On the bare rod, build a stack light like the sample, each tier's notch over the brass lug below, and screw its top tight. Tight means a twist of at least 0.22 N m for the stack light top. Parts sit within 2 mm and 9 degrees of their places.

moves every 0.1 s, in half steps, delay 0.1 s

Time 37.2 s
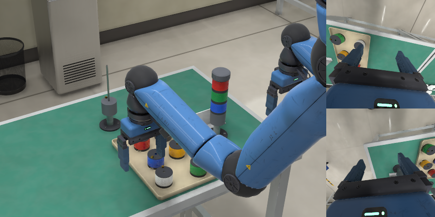C534 R590717574500600500416500446094e641681517 L491717516500600500415500447094e545679462

hold
B502501499
B506502496
B511504491
B516506487
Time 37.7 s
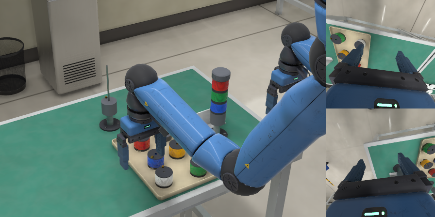C534 R590717575500600500415500447094e640681518 L490717518500600500415500447094e544679463

B521508483
B525509480
B528510477
B531511475
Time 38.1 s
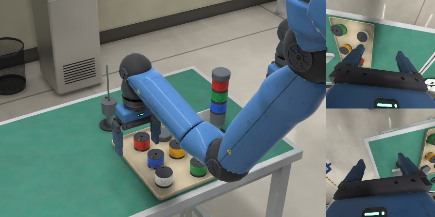C534 R589717584500600500412500452094e637681523 L486717533500600500412500452094e538679473

B533512474
B533512474
B532511474
B531511475
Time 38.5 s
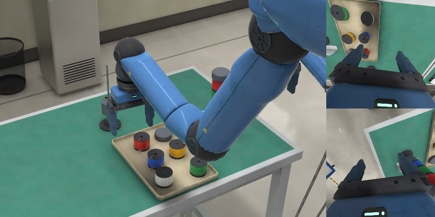C534 R588717598500600500408500460094e630681534 L481717557500600500408500460094e526679494

B529510477
B525509480
L502498498 B521508483
B516506486
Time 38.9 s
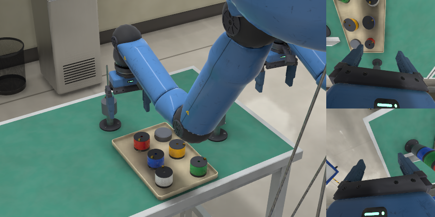C534 R588718609500600500406500466094e626681542 L479717574500600500406500466094e520679509

B511504490
B506503495
hold
hold
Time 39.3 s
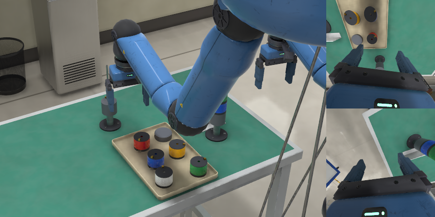C534 R588717612500600500405500468094e625681544 L478717579500600500405500468094e518679513

hold
hold
hold
hold
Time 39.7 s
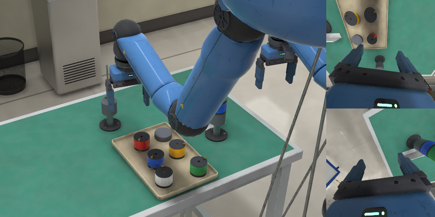C534 R589717611500600500405500468094e625681544 L478717578500600500405500468094e519679513

L508504497505486503486
L515510491511468506500
L522514488518454509500
L526516485521444512500
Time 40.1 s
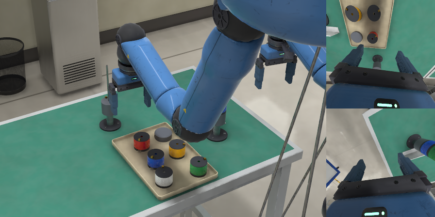C534 R588717611500600500405500468094e625681544 L481719577495600507414500448080e523683506

L527520483519438517500
L527520483518434519500
L527520481516432521500
L526518477515432524500
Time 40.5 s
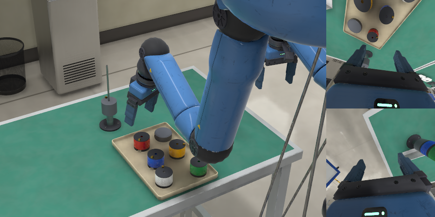C534 R589717611500600500405500468094e625681544 L487724573475596514450499413080e533687494

L526516475511432526500
L527516473507432527500
L529518472503432528500
L527526473499436527500
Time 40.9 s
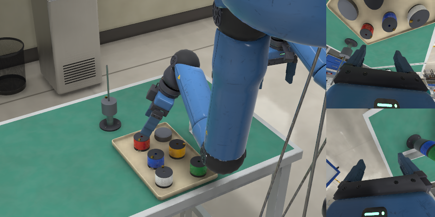C534 R589717611500600500405500468094e625681544 L493728567451587499501500400080e537688490

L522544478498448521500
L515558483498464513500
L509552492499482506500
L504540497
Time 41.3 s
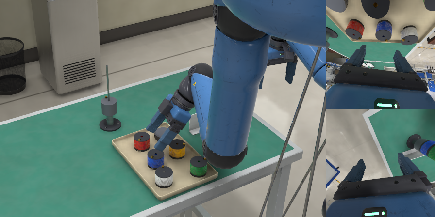C534 R589717611500600500405500468094e625681544 L497737563444581483529500404080e538687493

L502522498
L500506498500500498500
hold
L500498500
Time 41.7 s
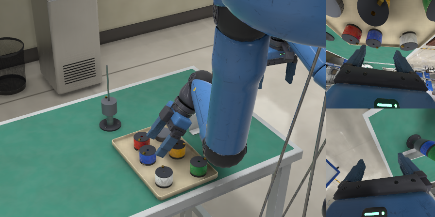C534 R589717611500600500405500468094e625681544 L497741563444581482530500404080e538687494

hold
hold
L486494511500500500478
L473494519
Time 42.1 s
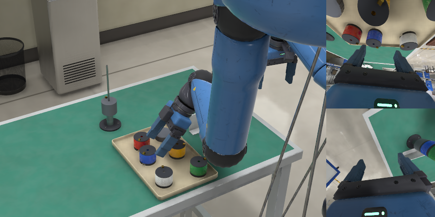C534 R589717611500600500405500468094e625681544 L496741564444581482530500404080e537687495

L473518521
L479546516
L488546510
L496534503
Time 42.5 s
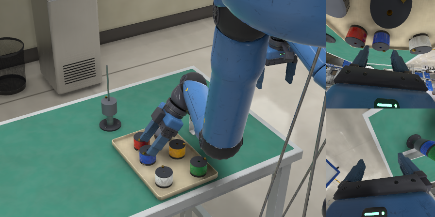C534 R588717611500600500405500468094e625681544 L491748568444581482530499405058e536686500

L500522500
L502516498502500500460
L502510500502500500460
L502506500500500500490
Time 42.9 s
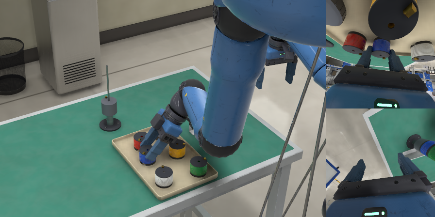C534 R589717611500600500405500468094e625681544 L491751568444581483530500405048e536686501

L500508500500500500490
L500508500500500498490
hold
hold
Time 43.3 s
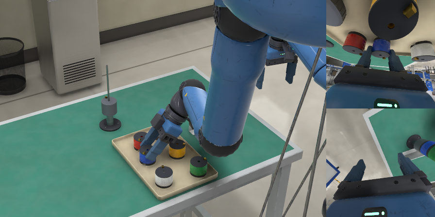C534 R589717611500600500405500468094e625681544 L491751568444581482530500405048e536685501

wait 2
L500484500
L498456502500504500500
L488428514500516500500
L478412526500532500500
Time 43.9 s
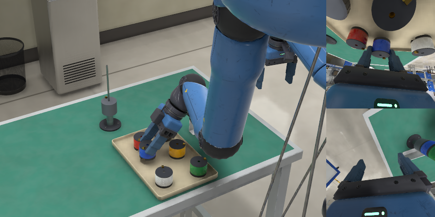C534 R588717611500600500405500468094e625681544 L490743569443581486524500403048e536686499

L470406536500546500500
L466404545500554502500
L463404552500558502500
L463408554500562500500
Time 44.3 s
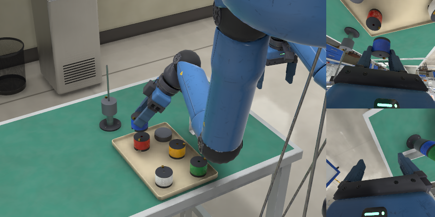C534 R589717611500600500405500468094e625681544 L483721579442581509484500401048e535686497

L462412556500566500500
L460414560500570502500
L460422560500574502500
L460434560500576500500
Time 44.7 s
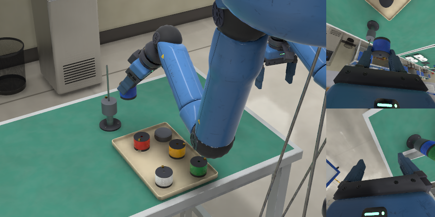C534 R589717611500600500405500468094e625681544 L474703592455581537436500423048e529685502

L460448560500576500500
L462460560500576500500
L464470560500576500500
L465478555502576502500
